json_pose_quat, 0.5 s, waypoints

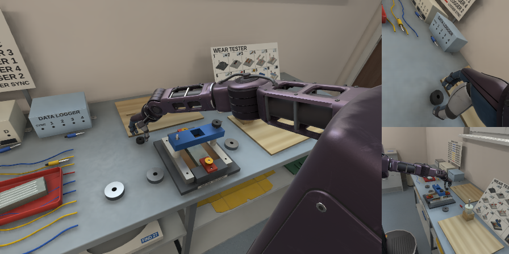R 646 46 35, 0 0 -100, 89 45 0, 46, tips 12 10 104, 20 69 105, 5 69 105, -8 34 55, -18 33 50. Base. Camera 82 154 514, 69 -39 -61, -44 -90 7
{"arm": {"position": [0.646, 0.046, 0.035], "rotation": [0.000, -0.523, -0.852, 0.003], "gripper": 0.046, "thumb": [0.012, 0.010, 0.104], "index": [0.020, 0.069, 0.105], "middle": [0.005, 0.069, 0.105], "ring": [-0.008, 0.034, 0.055], "little": [-0.018, 0.033, 0.050]}, "base": [0.000, 0.000, 0.000]}

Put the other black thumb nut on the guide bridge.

{"arm": {"position": [0.646, 0.047, 0.016], "gripper": 0.033, "thumb": [0.012, 0.017, 0.104], "index": [0.020, 0.061, 0.105], "middle": [0.005, 0.062, 0.105], "little": [-0.017, 0.033, 0.049]}}
